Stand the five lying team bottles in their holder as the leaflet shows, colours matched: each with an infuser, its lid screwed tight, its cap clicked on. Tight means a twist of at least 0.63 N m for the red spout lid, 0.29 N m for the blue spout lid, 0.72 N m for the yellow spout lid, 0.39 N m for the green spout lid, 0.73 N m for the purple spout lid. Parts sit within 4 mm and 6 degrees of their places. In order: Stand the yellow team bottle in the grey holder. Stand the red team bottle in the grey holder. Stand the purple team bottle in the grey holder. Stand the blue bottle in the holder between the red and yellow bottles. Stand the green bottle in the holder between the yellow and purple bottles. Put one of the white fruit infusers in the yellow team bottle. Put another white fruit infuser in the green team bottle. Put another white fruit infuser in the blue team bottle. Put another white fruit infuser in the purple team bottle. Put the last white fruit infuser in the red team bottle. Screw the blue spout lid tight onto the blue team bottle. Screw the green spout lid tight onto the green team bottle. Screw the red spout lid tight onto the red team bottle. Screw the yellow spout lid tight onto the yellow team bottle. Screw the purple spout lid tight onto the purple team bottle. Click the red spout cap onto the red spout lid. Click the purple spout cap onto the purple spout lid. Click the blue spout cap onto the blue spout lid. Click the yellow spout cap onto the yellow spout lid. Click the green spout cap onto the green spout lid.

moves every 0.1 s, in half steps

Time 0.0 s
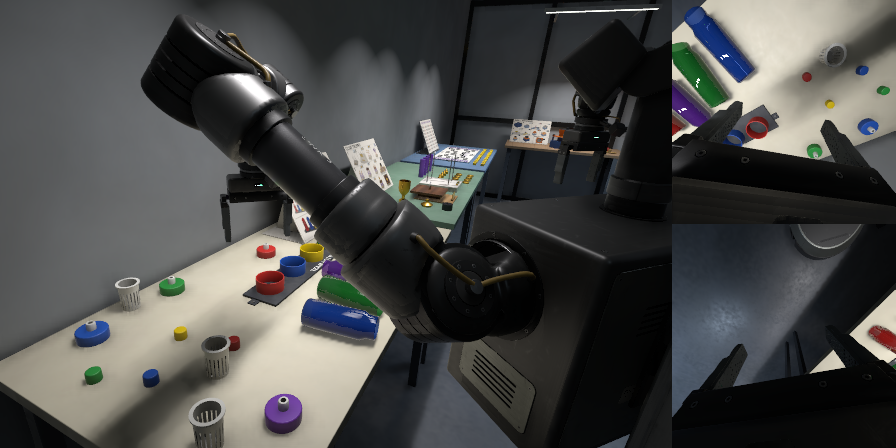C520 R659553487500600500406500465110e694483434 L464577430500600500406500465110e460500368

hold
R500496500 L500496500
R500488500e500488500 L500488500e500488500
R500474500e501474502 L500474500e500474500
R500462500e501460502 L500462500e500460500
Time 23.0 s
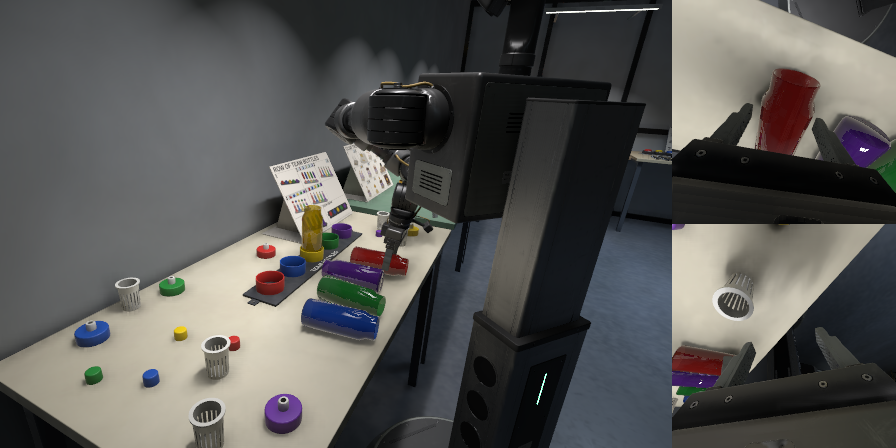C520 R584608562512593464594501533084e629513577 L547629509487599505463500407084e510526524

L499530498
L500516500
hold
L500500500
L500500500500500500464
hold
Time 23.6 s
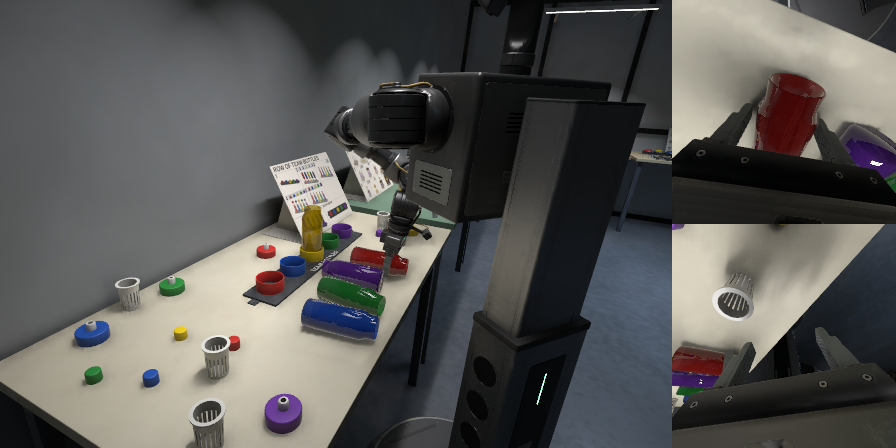C520 R584608562512593464594501533084e629513577 L547633509487599505463500407084e510529523

hold
hold
hold
hold
L500494500
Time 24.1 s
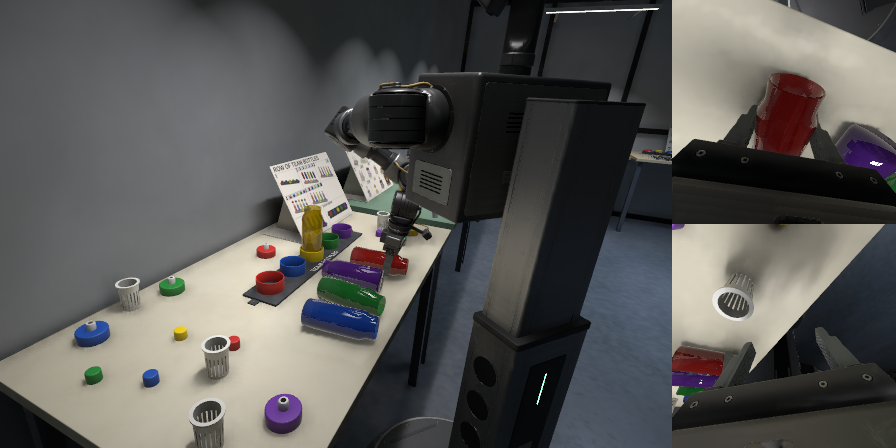C520 R584608562512593464594501533084e629513577 L547633509487599505463500407065e510529524

L498470501
L494444509
L484428533
L476424556
L472430564
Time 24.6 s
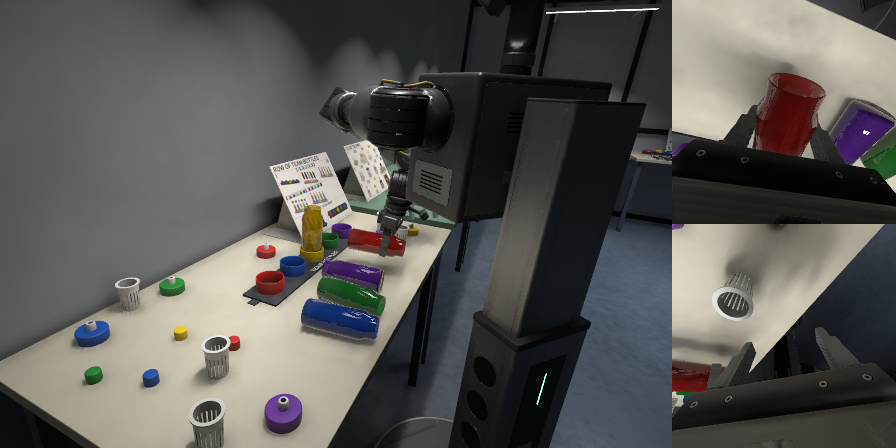C520 R584608562512593464594501533084e629513577 L544618517487599505463500407065e506517524

L472442560
L478458545
L488472528
L495486513500500500500
hold
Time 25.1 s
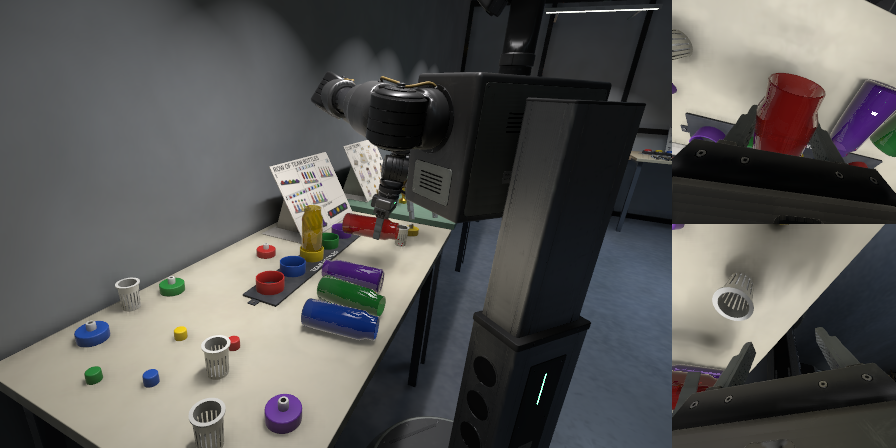C520 R584608562512593464594501533084e629513577 L540610525487599505463500407065e500507522

L500500500
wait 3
B500500501
B498500506
B495500516
B491500528
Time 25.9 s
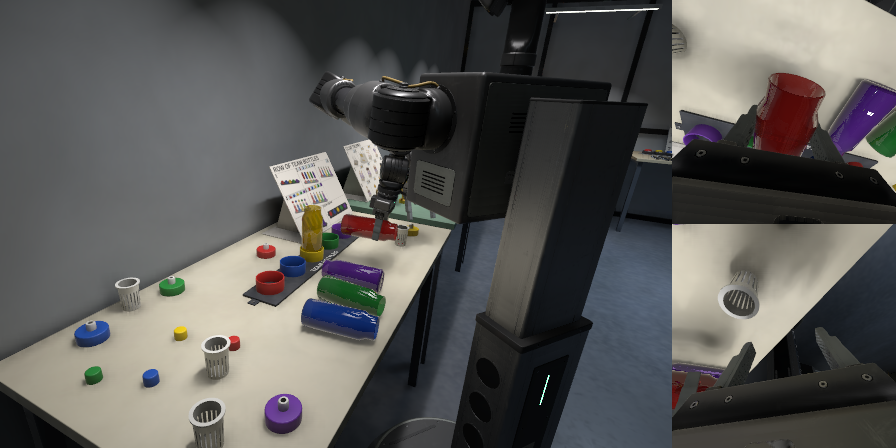C520 R581608561513593464593501536084e627513577 L538611523487599504466500406065e498507519

R497498495 L498498497 B487500539
L497498495 B484499549
B482499557
B480499563
R500500500 B477499569
